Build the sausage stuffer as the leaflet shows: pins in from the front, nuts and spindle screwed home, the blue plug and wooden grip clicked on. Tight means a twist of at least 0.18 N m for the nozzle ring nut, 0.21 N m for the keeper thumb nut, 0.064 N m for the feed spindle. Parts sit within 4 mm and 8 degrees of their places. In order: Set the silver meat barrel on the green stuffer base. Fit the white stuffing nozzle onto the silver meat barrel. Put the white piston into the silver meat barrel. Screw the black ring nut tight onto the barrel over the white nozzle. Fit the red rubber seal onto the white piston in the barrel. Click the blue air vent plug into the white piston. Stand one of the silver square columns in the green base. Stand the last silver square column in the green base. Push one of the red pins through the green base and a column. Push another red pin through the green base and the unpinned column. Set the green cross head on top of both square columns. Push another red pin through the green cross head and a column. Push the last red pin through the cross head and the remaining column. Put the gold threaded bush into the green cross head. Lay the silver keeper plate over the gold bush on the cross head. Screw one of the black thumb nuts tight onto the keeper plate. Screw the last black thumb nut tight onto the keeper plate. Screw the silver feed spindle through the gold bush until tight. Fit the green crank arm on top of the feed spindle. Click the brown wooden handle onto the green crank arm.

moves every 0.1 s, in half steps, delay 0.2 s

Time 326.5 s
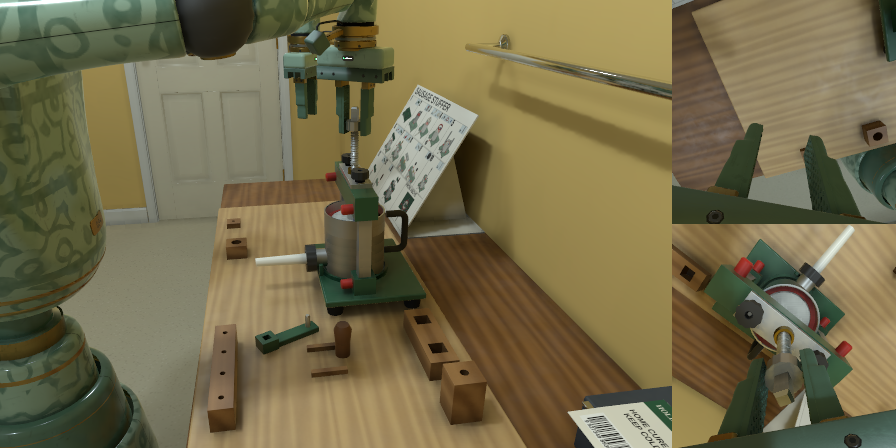C523 R508550458501600501424500565027e468502398 L486558530501600499462500408036e421518561

R500498500500608500500
R498498499500608500500
R498498499500608500500
R498498499500608500500e493472505
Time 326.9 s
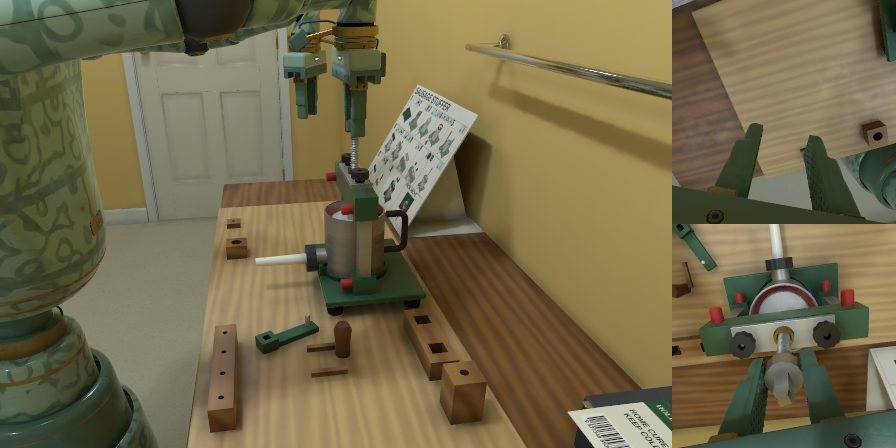C523 R508550458500600500495500600027e467498398 L486558530501600499462500408036e421518561

R500498500500608500500
R500498500501602498500
R498498499501578498500
R498500499500552500500
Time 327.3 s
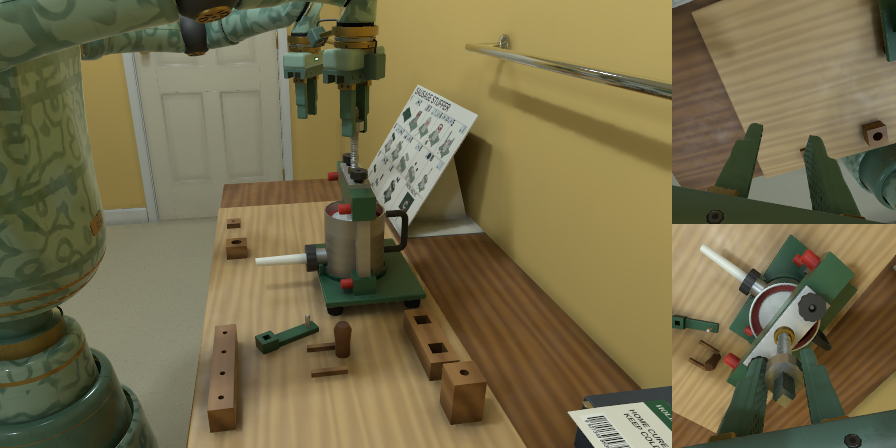C523 R508550458500600500568500573028e465493399 L486558530501600499462500408036e421518561

R500500500500528500500
hold
hold
R498498499500500500510
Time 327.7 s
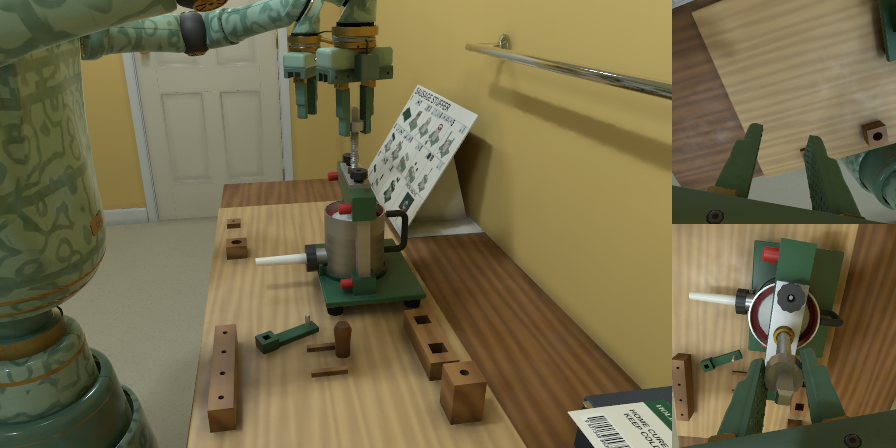C523 R508550458500600500588500547028e465492400 L486558530501600499462500408036e421518561

R498498499500500500508
hold
R500488500
R500474500
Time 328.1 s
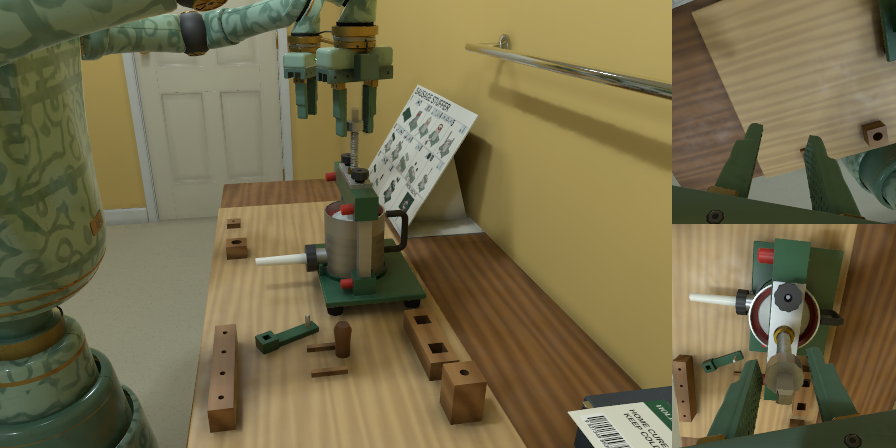C523 R508550458500600500588500547036e465491400 L486558530501600499462500408036e421518561

R497454500
R496440499500498500511
R493438492500494500500
R488446483500484500500
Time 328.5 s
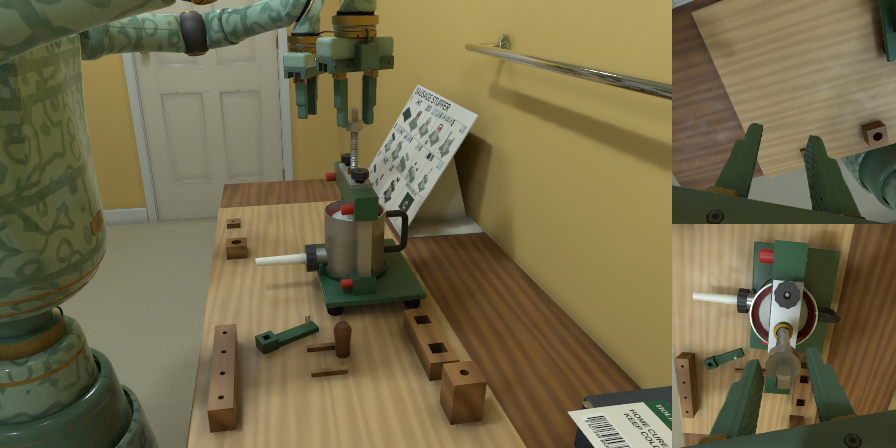C523 R508543458500600500588499547036e464487400 L486558530501600499462500408036e421518561

R476460463500464500500
R463478444500446500500
R453488431500434500500
R450498426499430502500
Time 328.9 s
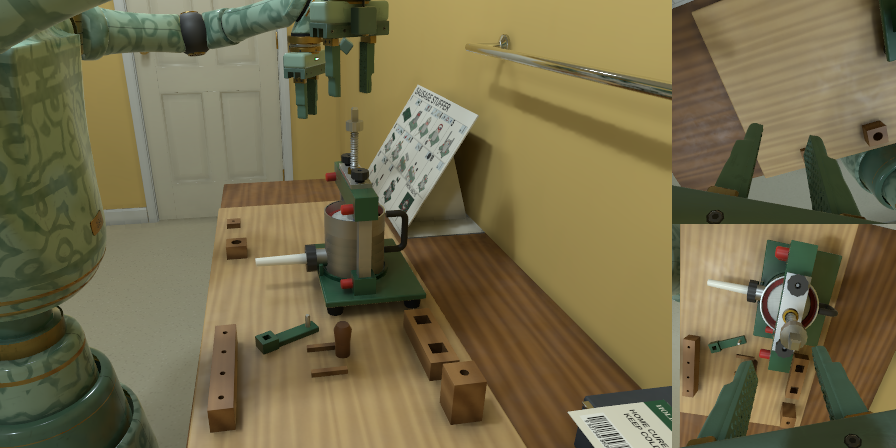C523 R504533453501600501578499563047e464482389 L486558530501600499462499408036e421518561

R451514430499432502500
R456532436499436502500
R461554443497442503500
R465572448497450503500
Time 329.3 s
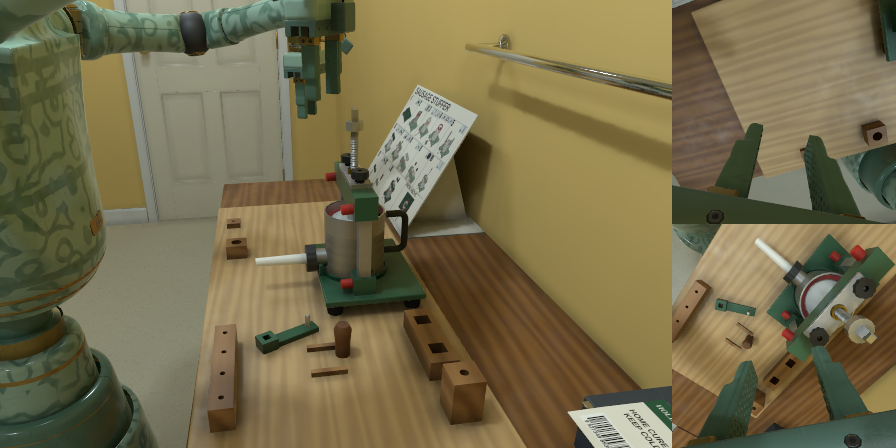C523 R494534438502600501537498593047e465484369 L486558530501600499462500408036e421518561

R468590454499456502500
R472602459500460500500
R472608462499462502500
R473606463499462502500
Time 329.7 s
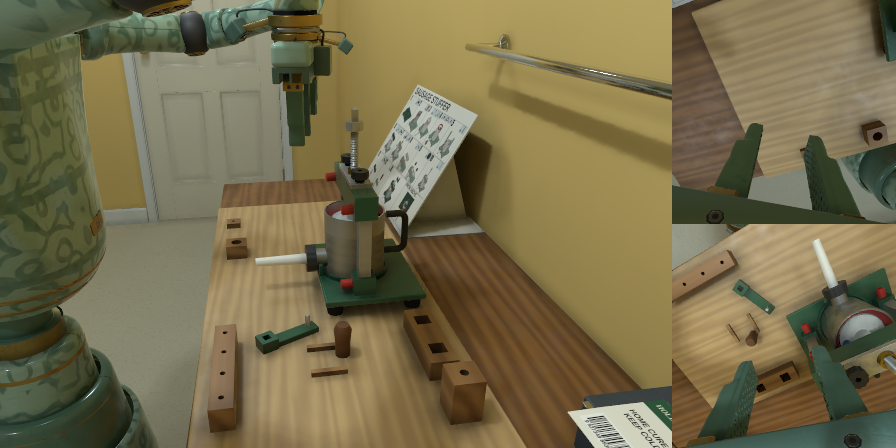C523 R487551427501600501501499600047e466498356 L486558530501600499462500408036e421518561

R473606463500462500500
R473608460500464500500
R473608460500464500500
R473606463500464500500
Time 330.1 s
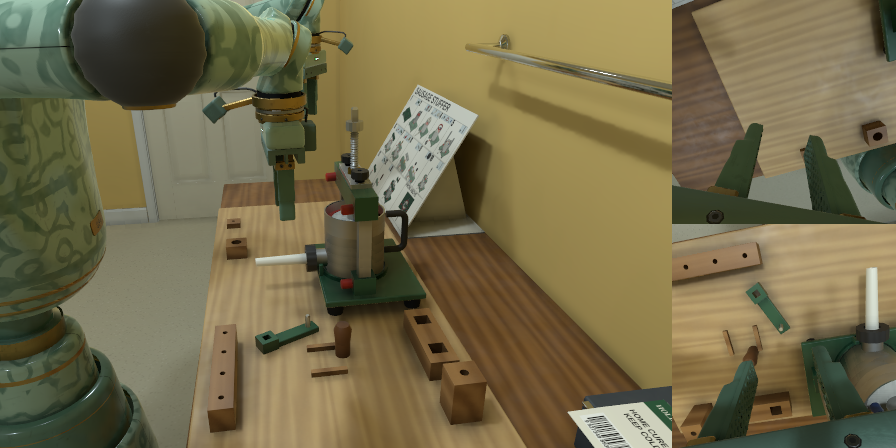C523 R481575419501600500472500596047e464514348 L486558530501600499462500408036e421518561

R477594468500468500500
R482584475500474500500
R488566483501484498500
R493548489501492498500
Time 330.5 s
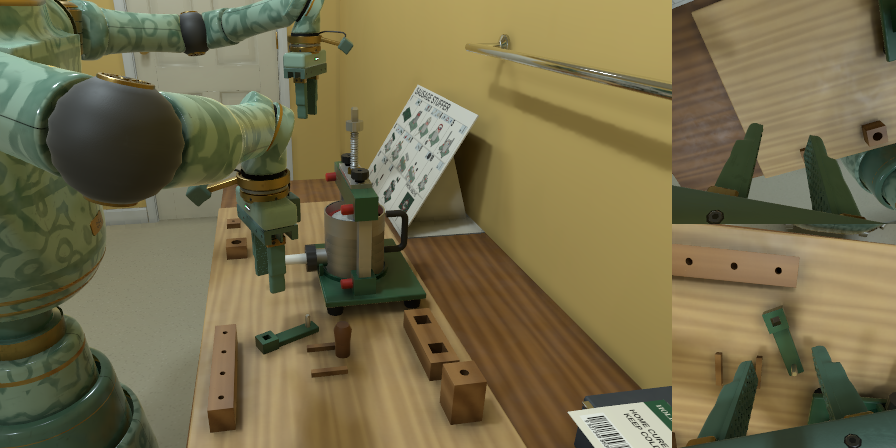C523 R476597412500600500449500586047e459528343 L486558530501600499462500408036e421518561

R498530496
R500518500
hold
hold
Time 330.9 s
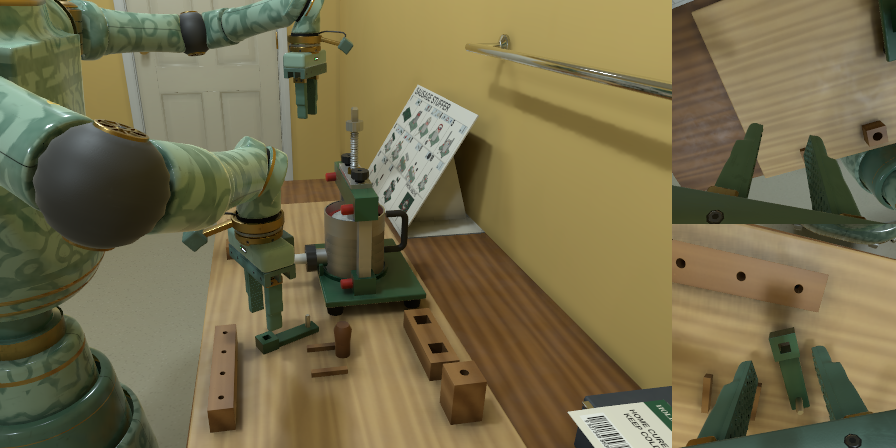C523 R475607410500600501444500583047e458533342 L486558530501600499462500408036e421518561

hold
R497518500
R497536500
R497540500
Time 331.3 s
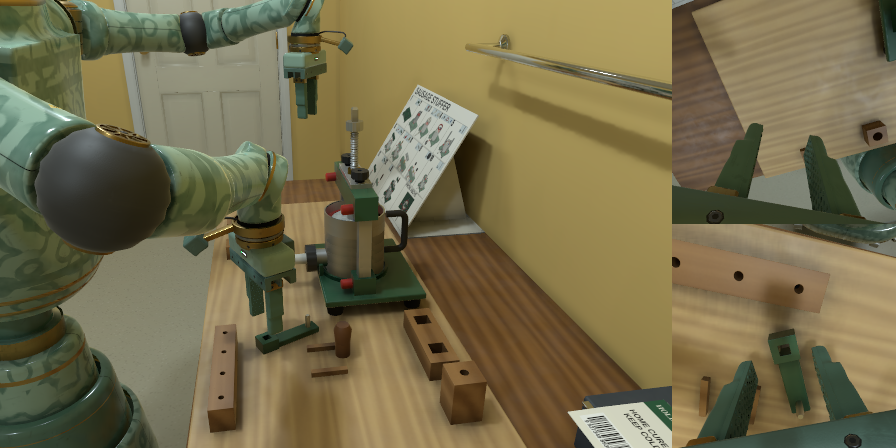C523 R475608410501600501444500583047e458534342 L486558530501600499462500408036e421518561

R499532502500498500500
R500522500
R498514499
R498508499
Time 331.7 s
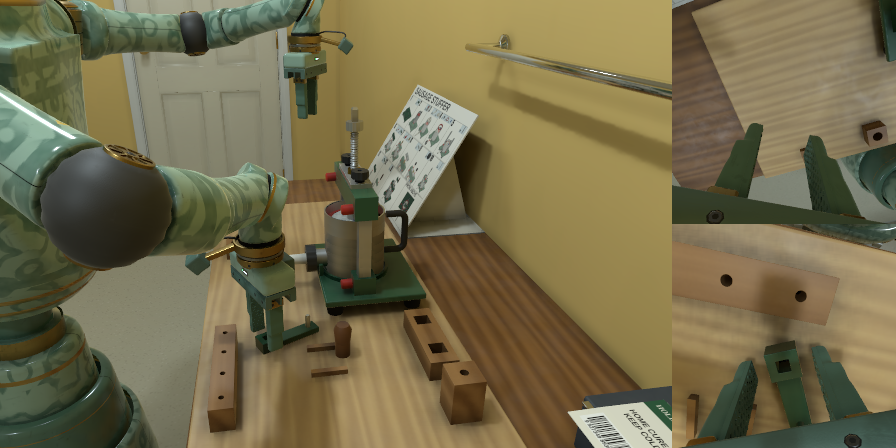C523 R475616410500600501444500583047e457538344 L486558530501600499462500408036e421518561

hold
hold
R500498500500500500460
R500498500500500500460
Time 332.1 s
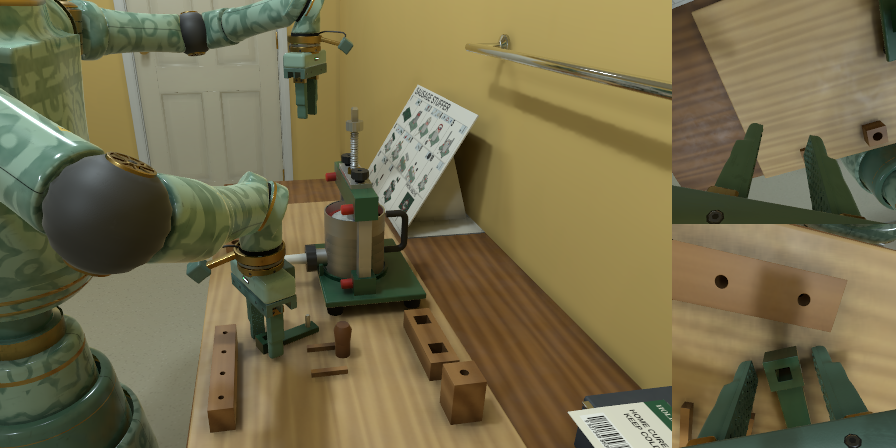C523 R475617410500600501444500583047e457539344 L486558530501600499462500408036e421518561

R500498500500500500460
R498498499500500500490
R498496499500500500490
R500488500500500500490
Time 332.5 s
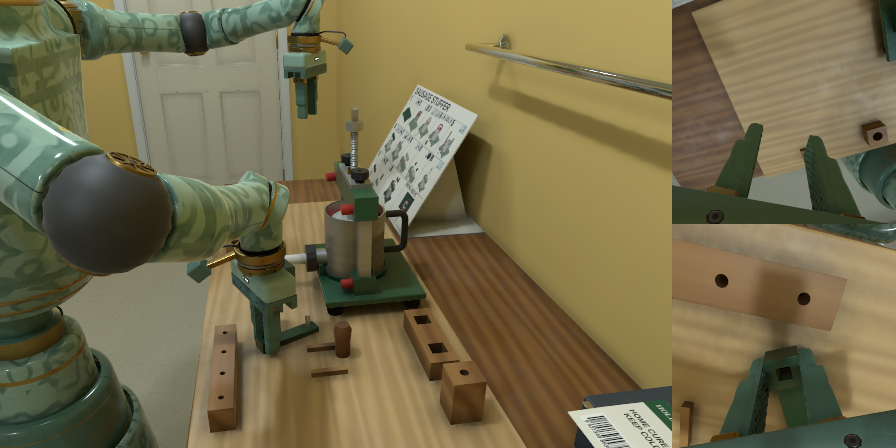C523 R475617410500600501444500583026e457539344 L486558530501600499462500408036e421518561

R500476500
R500470500
R497470500
R499476502
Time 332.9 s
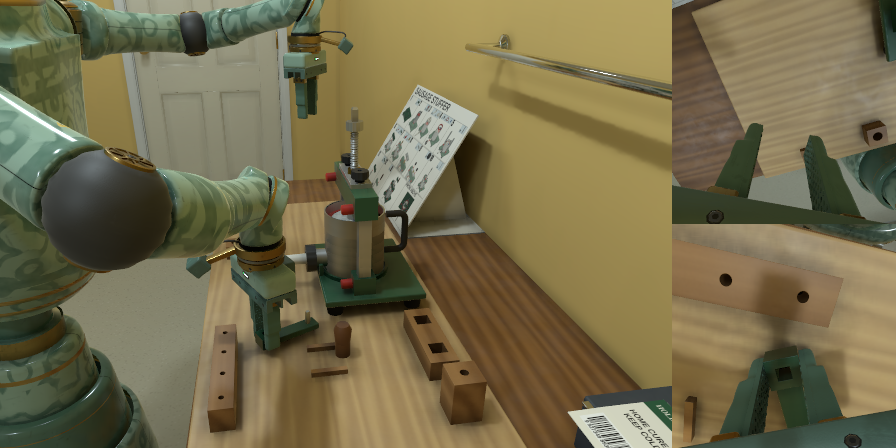C523 R475614410500600501444500583026e457536343 L486558530501600499462500408036e421518561

R500486500
R500492500
hold
hold
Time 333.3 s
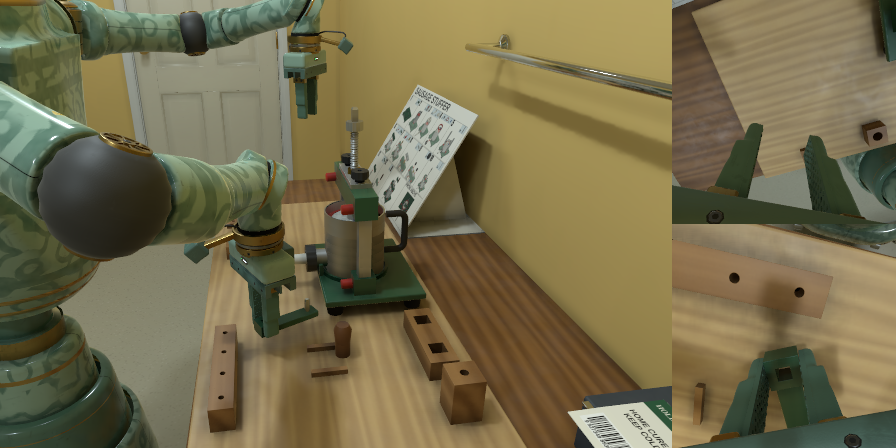C523 R475610410500600501444500583026e458534343 L486558530501600499462500408036e421518561

hold
R503492505500488500500
R506480512500470500500
R512466520500450500500
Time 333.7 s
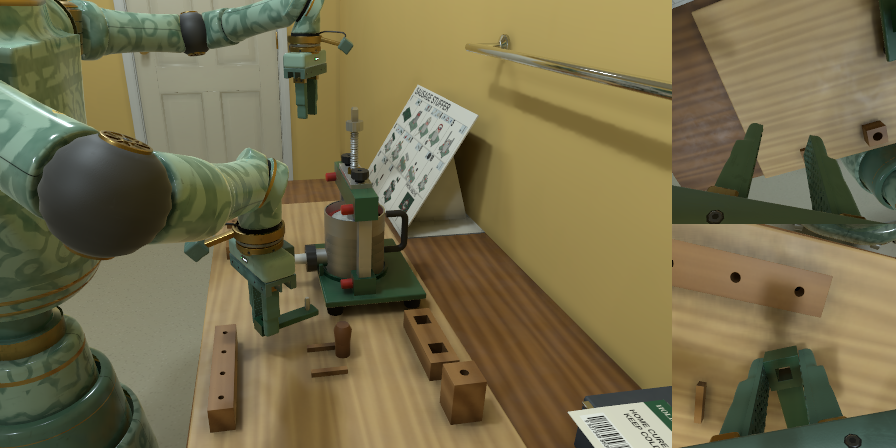C523 R475609411500600501441500581026e458534343 L486558530501600499462500408036e421518561

R517456527500434500500
R519450531502426501500
R520448532502422501500
R520448532500422500500
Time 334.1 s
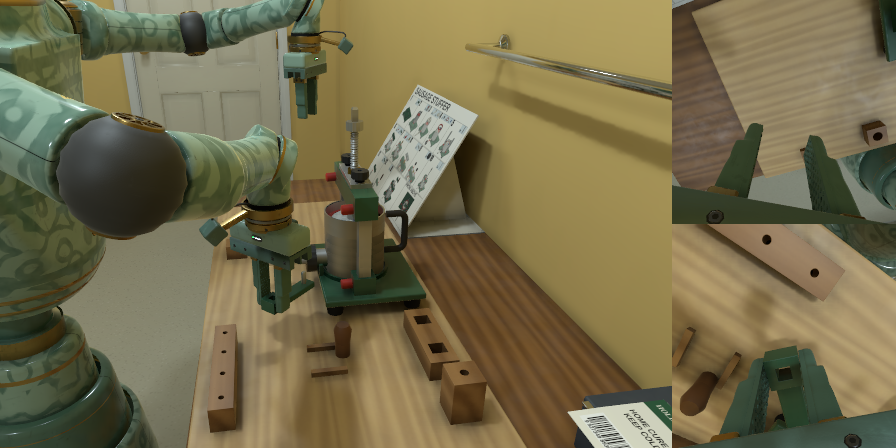C523 R479600416499600501411499545026e461531347 L486558530501600499462500408036e421518561

R520448532500422500500
R520448532502420501500
R519450531503422500500
R519450531503422500500
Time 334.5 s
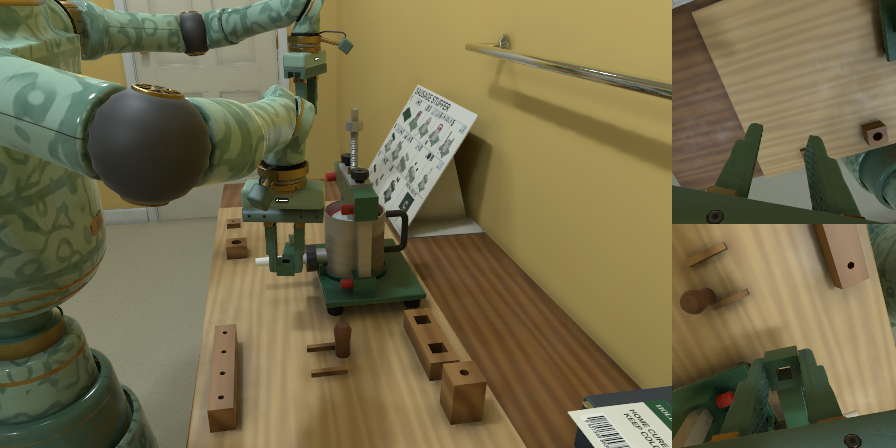C523 R483589423498600501401498487026e465526353 L486558530501600499462500408036e421518561

R520448532500422500500
R522448530500422500500
R519448531502420501500
R519448531502420501500
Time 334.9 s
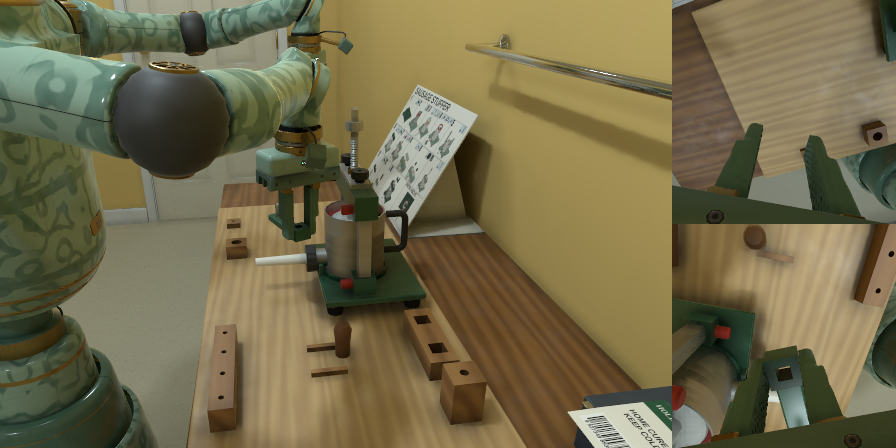C523 R488578430498600500425498434026e468523361 L486558530501600499462500408036e421518561

R519450531503422500500
R520450532503424500500
R522448530500424500500
R520448529500422500500
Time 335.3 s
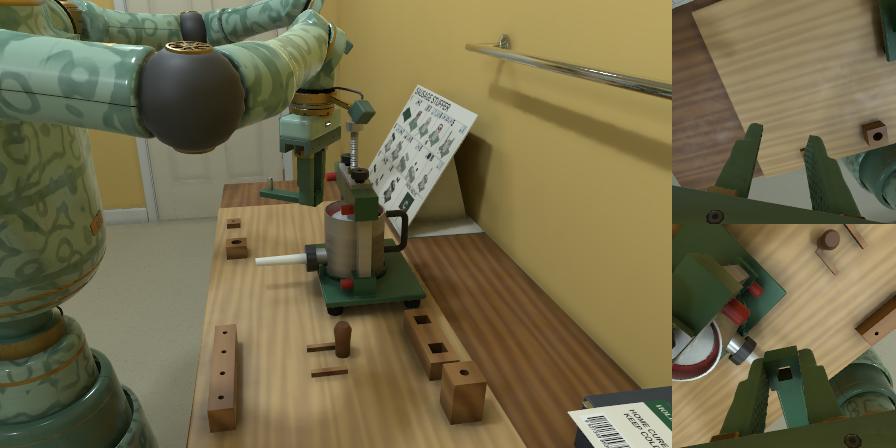C523 R493567436497600500475499403026e469520369 L486558530501600499462500408036e421518561

R519450531502420501500
R520448532503420500500
R520448532501422498500
R519450531500422500500
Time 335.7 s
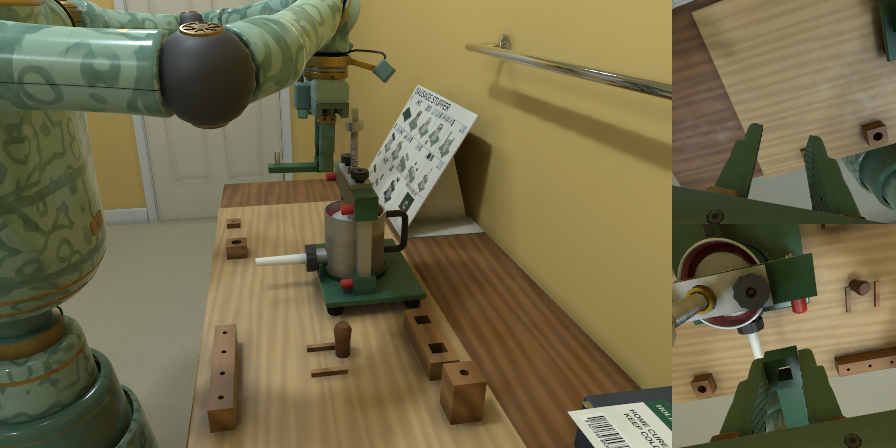C523 R497558442497600498527499404026e470517377 L486558530501600499462500408036e421518561

R519450531502422501500
R522448530503422500500
R522450530501422498500e491464549
R520448532501422498500e489458555
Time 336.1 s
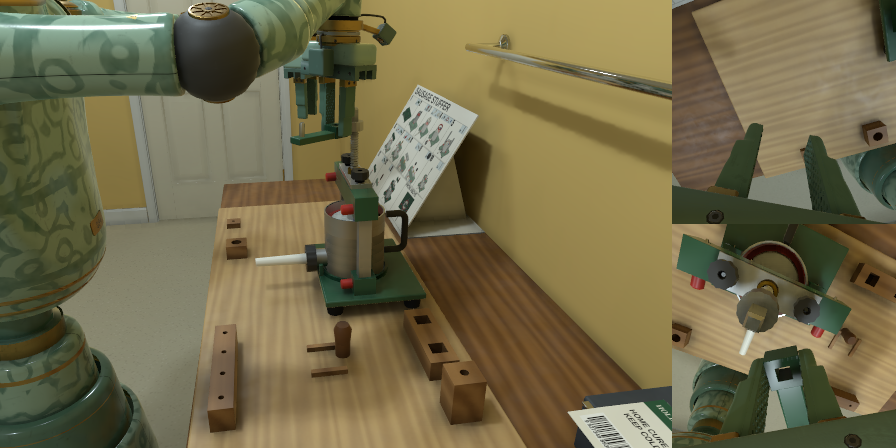C523 R501547449497600498576501435026e470513388 L486558530501600499462500408036e421518561

R519448531500424500500
R517460527500430500500
R515472523501442498500
R509494515501462498500
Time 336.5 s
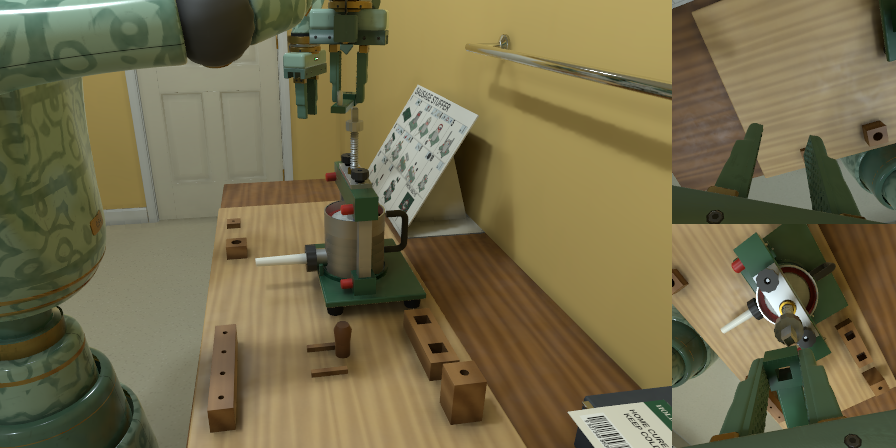C523 R507535456499600497600501494026e466505404 L486558530501600499462500408036e421518561

R505512507500480500500
R503518503500492500500
R500514500
R498506499
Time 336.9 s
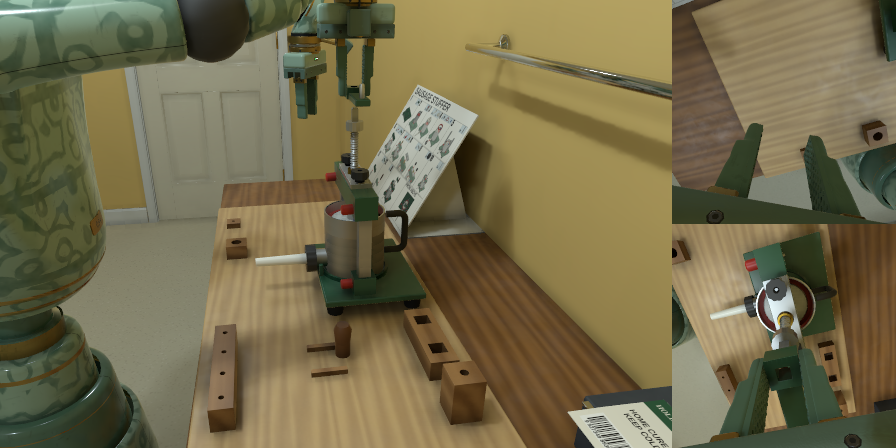C523 R508536459499600497599501514026e465506408 L486558530501600499462500408036e421518561

R498502499
hold
hold
R498500499503498500504
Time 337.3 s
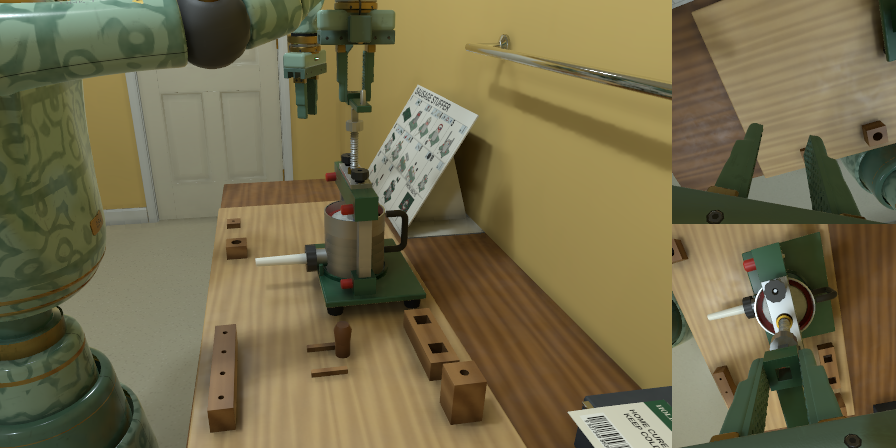C523 R508537459500600497599501514026e465508408 L486558530501600499462500408036e421518561

R498502496504496498500
R498504496503498500500
R498508499
R500512500
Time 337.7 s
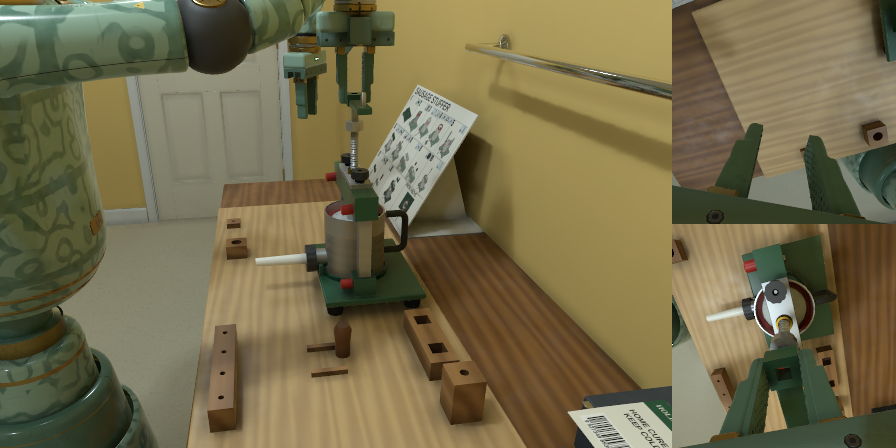C523 R508538458500600499599500515026e466509406 L486558530501600499462500408036e421518561

R500512500
R498512499
R498514499
R498516499
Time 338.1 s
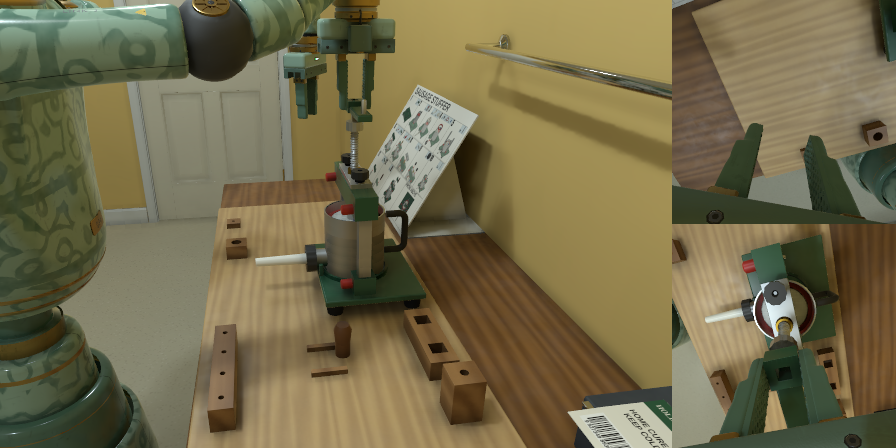C523 R508541458500600499599500515026e466511405 L486558530501600499462500408036e421518561

R498516499
hold
hold
hold
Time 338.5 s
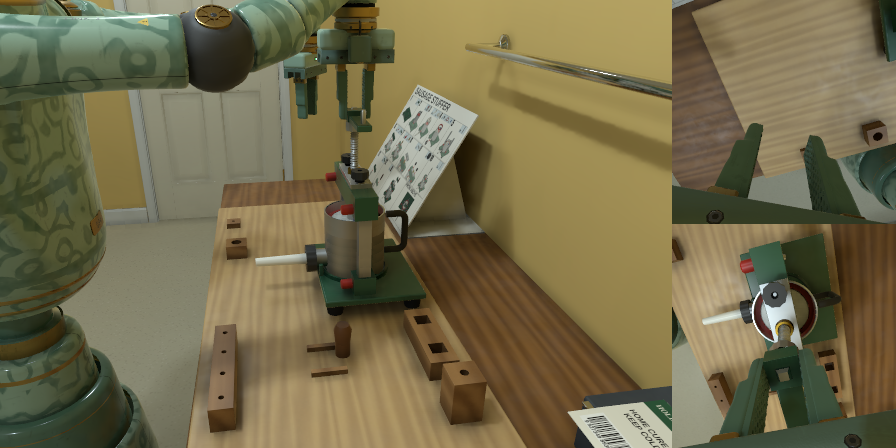C523 R508544458500600500599500515026e466514405 L486558530501600499462500408036e421518561

R499500502500500500512
hold
R498500499
hold
R498494499
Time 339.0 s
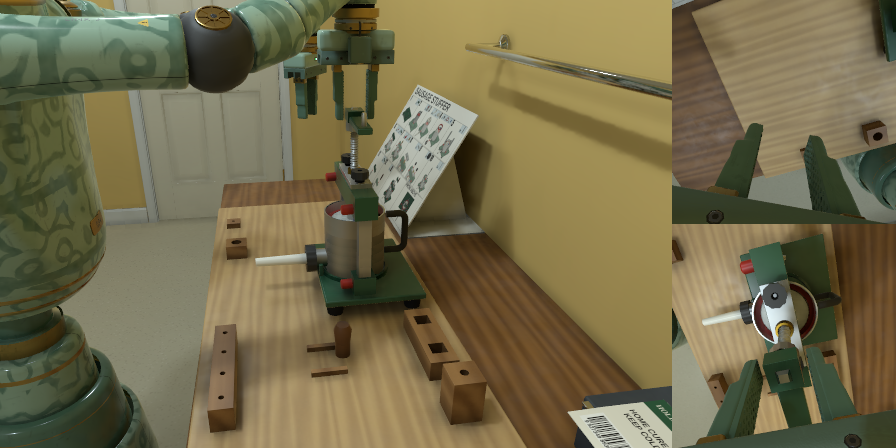C523 R508544458500600500599500515038e466514405 L486558530501600499462500408036e421518561

R500482500
R500468497
R498452493500504500500
R496452473500516500510
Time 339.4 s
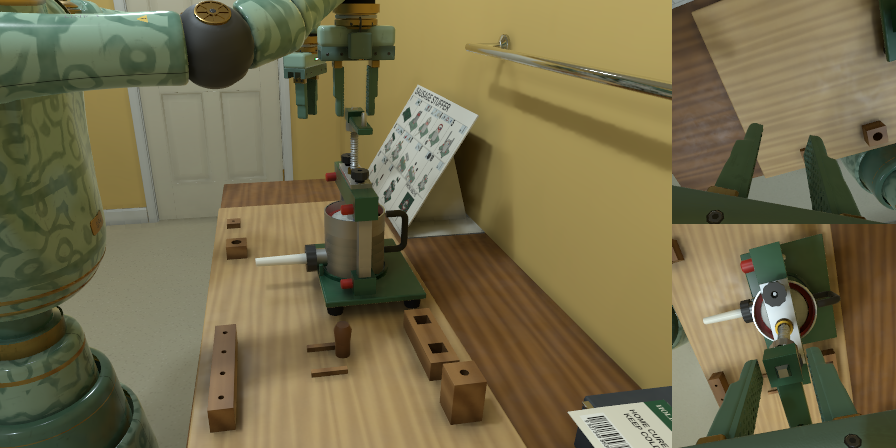C523 R508541458500600499599500515038e466511405 L486558530501600499462500408036e421518561

R494460447501530498500
R492480421501544498500e523476398
R490500404502552501500e519482381
R489522406500552503500
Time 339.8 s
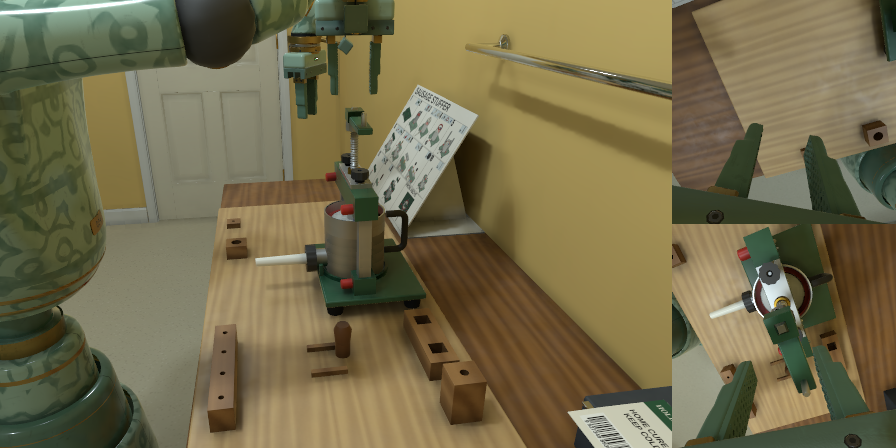C523 R507533450501600500600499499048e468506398 L486558530501600499462500408036e421518561

R488540416500548503500
R491562428500542503500
R494580438500536500500
R494594447500530500500
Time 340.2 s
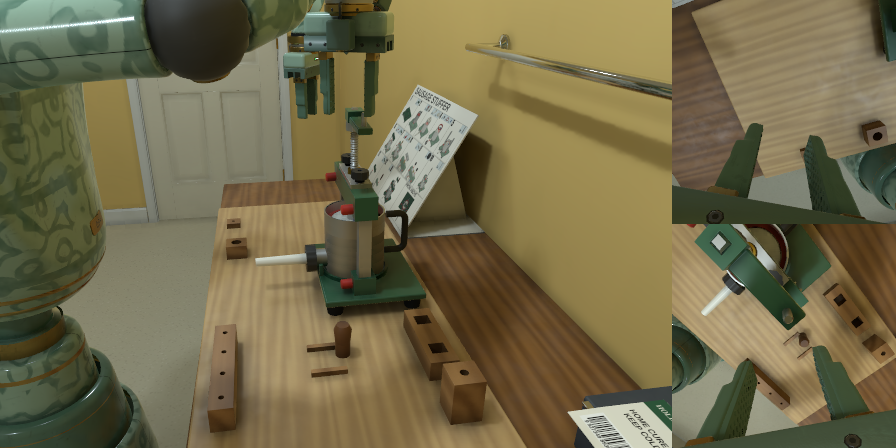C523 R505541430500600501592500460048e470509370 L486558530501600499462500408036e421518561

R493602451499528502500
R494602454499526502500
R495604455500526500500
R494604457501524498500e472576462
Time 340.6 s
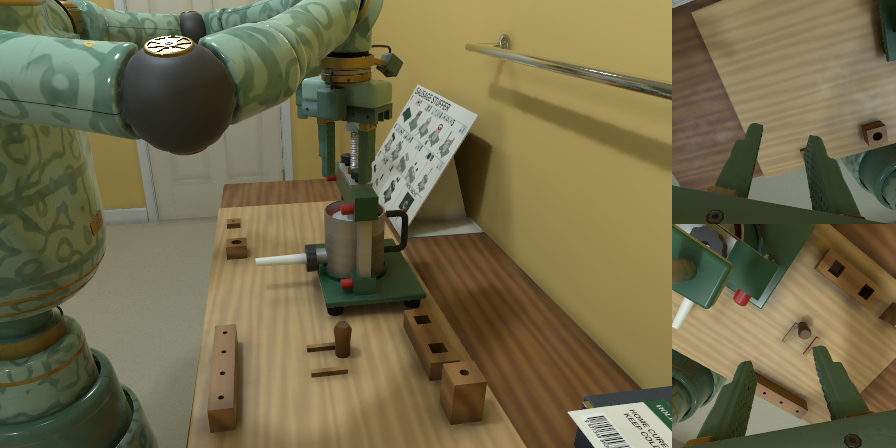C523 R504563419500600500581500441048e467523358 L486558530501600499462500408036e421518561

R494604457501524498500e467578468
R496596458500522500500e467566474
R495586465500520500500
R496570476500514500500
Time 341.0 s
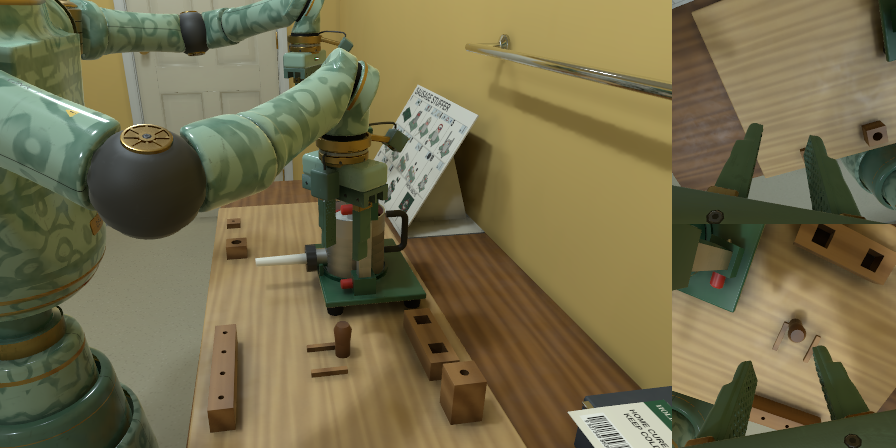C523 R503585409500600501568500427048e460539351 L486558530501600499462500408036e421518561

R499552486
R499536494500502500500
R498522499
R497510500
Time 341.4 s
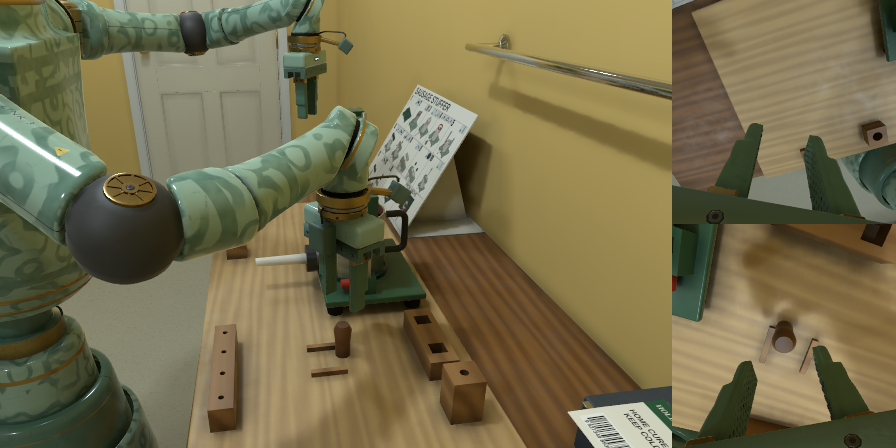C523 R503598406500600501563500423048e457545350 L486558530501600499462500408036e421518561

hold
hold
R500516500500500497500
R502534501
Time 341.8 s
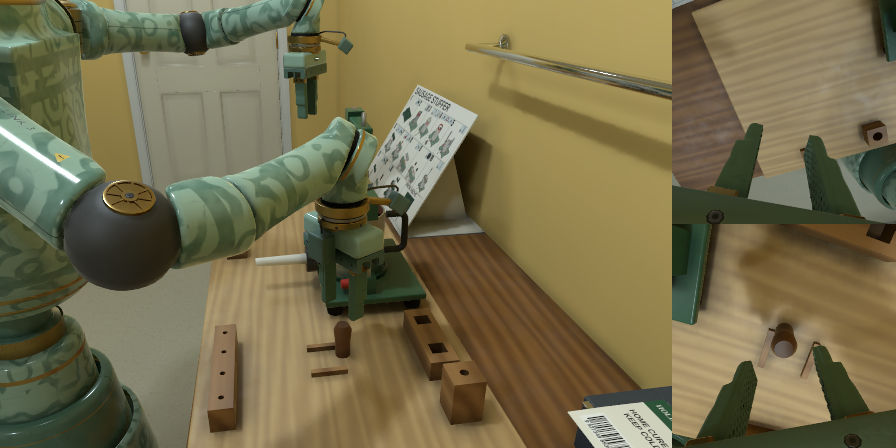C523 R503599406500600501563501423048e456546350 L486558530501600499462500408036e421518561

R500538500
R500532500
R500530500
R500526500
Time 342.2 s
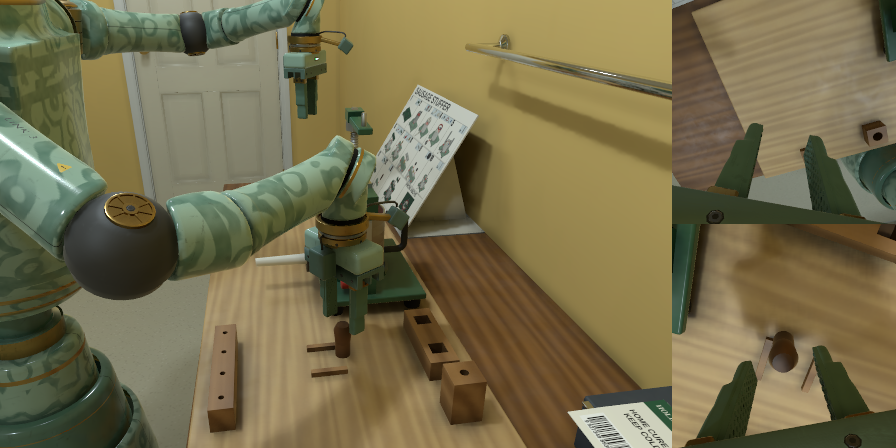C523 R503606406501600500563500423048e455549351 L486558530501600499462500408036e421518561

R499520502
R497512500
hold
R500500500
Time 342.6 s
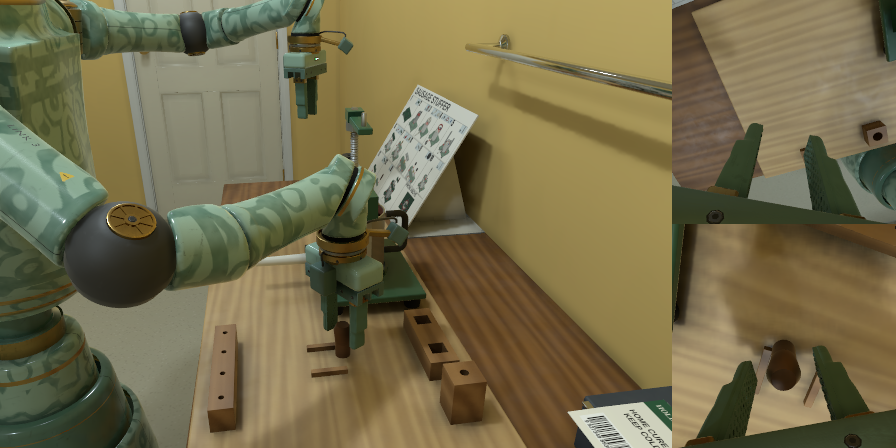C523 R503611406501600501563500423048e454552353 L486558530501600499462500408036e421518561

hold
R500498500498500499460
R498498499498500499460
R498498499501500498460
R498500499500500500490
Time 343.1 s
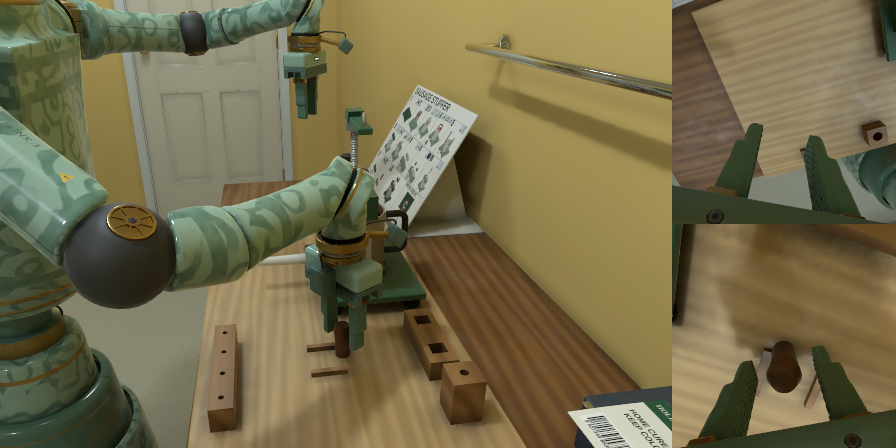C523 R503611406502600500563499423024e454552353 L486558530501600499462500408036e421518561

R500494500500500500490
R500482500500500500490
R500472500
R498470499
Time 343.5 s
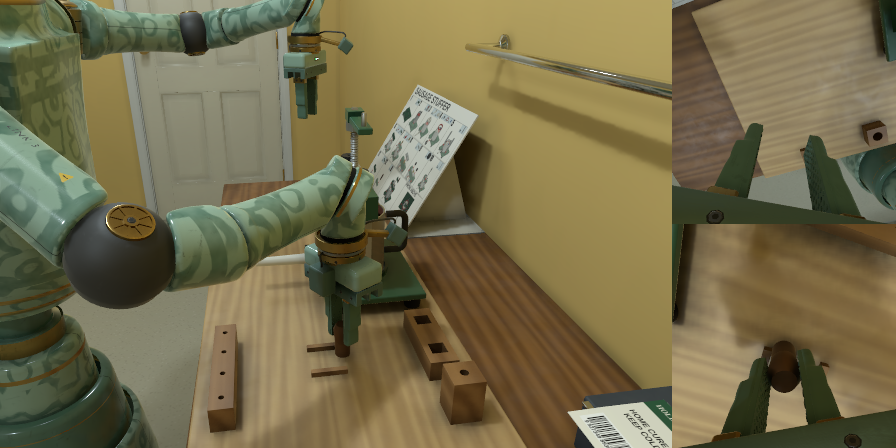C523 R503610406502600500563499423024e454551352 L486558530501600499462500408036e421518561

R498474499
R500480500
hold
R497496500
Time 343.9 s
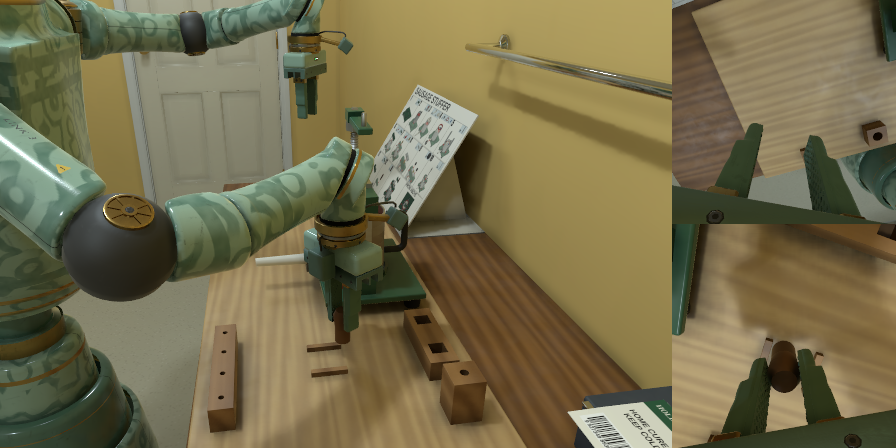C523 R503604406502600500563499423024e455549351 L486558530501600499462500408036e421518561

hold
hold
hold
R502478504
R502452510
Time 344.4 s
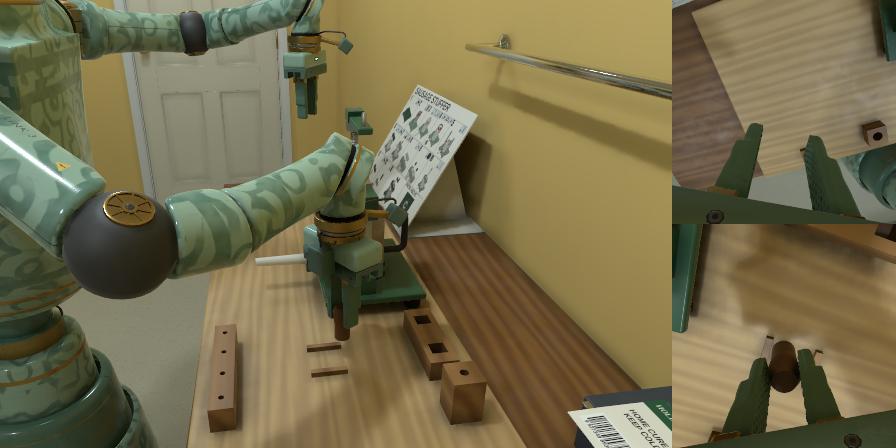C523 R503604406502600500563499423024e455548351 L486558530501600499462500408036e421518561

R503420515
R504396521502500501500
R504382524
R504376527
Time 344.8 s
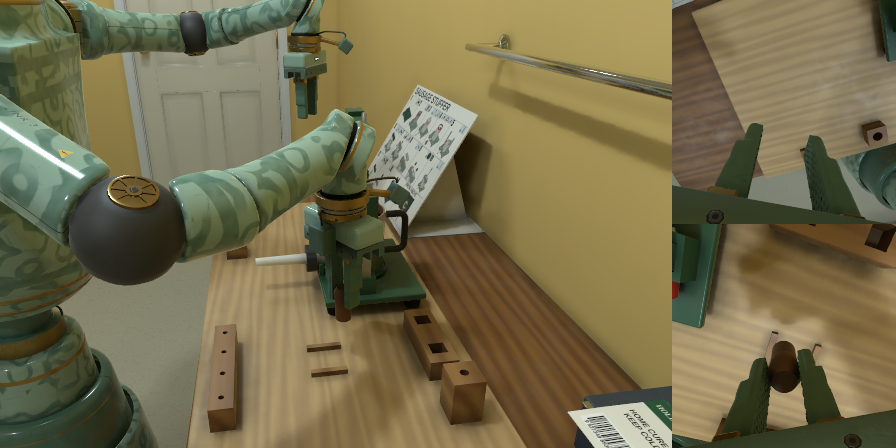C523 R504591409502600501563499423024e459540351 L486558530501600499462500408036e421518561

R504376527
R504376527
R505374525502502501500
R505378525
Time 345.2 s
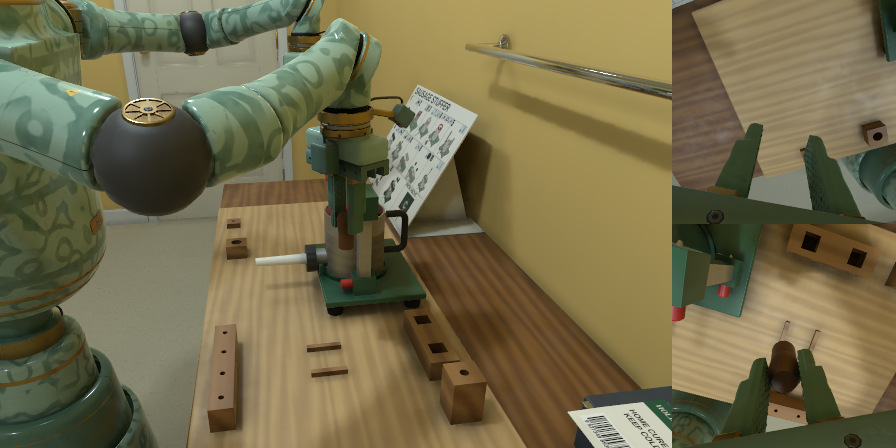C523 R505565414502600501563500423024e466523355 L486558530501600499462500408036e421518561

R504380527
R505384529
R505402535501500498500
R509422543
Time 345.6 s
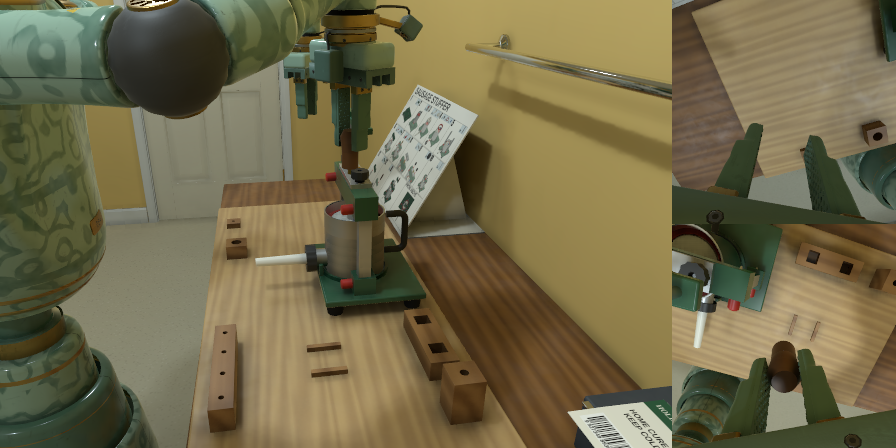C523 R506542419501600502563501422024e468509360 L486558530501600499462500408036e421518561

R512450551503500500500
R515470558
R513494557
R511510553501500498500
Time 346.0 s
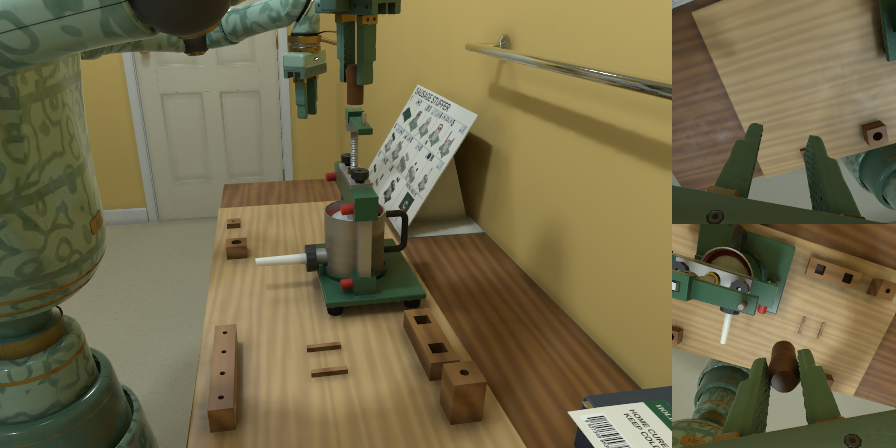C523 R508524430501600503563502422024e469495375 L486558530501600499462500408036e421518561

R507522536
R504528521
R501526508
R499520502
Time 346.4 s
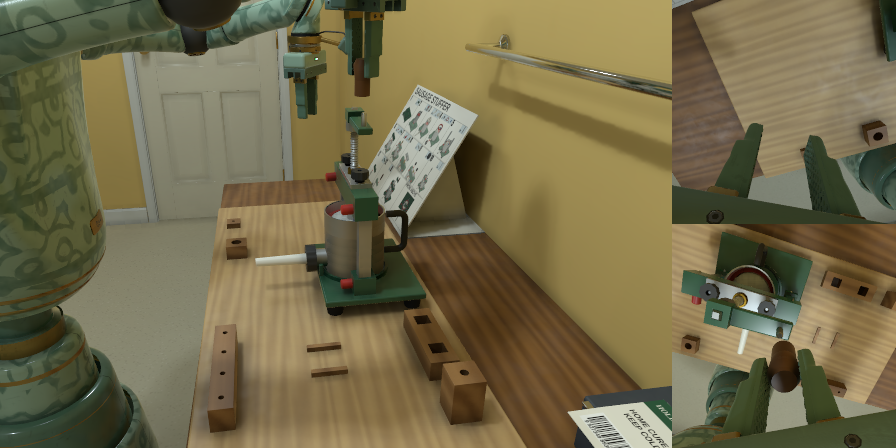C523 R511527440501600504563502422024e469497384 L486558530501600499462500408036e421518561

R500508500501500498500
hold
hold
R498502499499500502500
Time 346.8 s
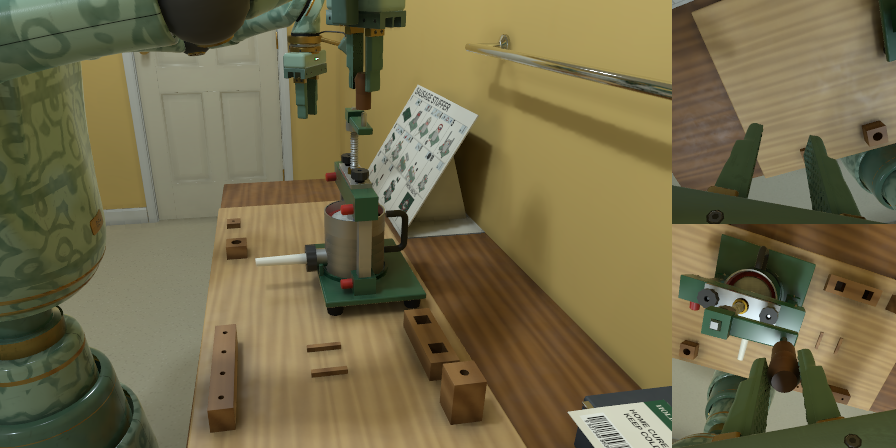C523 R511530440502600504563502422024e469499383 L486558530501600499462500408036e421518561

R501504498
R501508498
R500510500
R497510500
